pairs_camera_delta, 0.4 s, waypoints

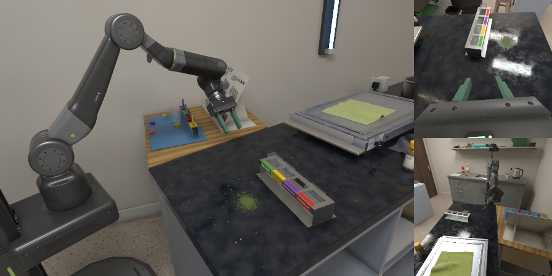R 99 -39 1007, 42 90 -16, -83 30 -47, 54. Base. Camera 1366, -8 -89 -45

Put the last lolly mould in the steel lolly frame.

position x=-89 y=-56 z=+112 rotation rx=-0.7 ry=-9.0 rz=-5.0
